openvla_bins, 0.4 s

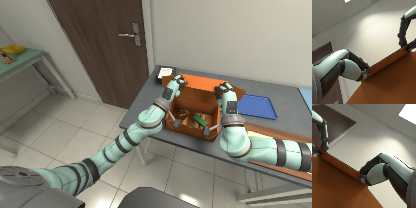R 227 -55 466, -2 -54 84, 7 -84 -54, 0, tips 12 32 104, 17 42 104, 4 45 105. L 110 -83 497, 65 -38 66, -6 84 54, 0, tips 13 -32 104, 20 -42 105, 4 -45 104. Base. Head 20 42. Camera 1362, -4 -66 -75

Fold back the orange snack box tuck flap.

129 120 122 95 120 136 4 126 114 133 129 135 131 128 134 130 127 119 121 95 122 135 0 126 144 134 131 115 134 128 123 130 128 128 128 128 128
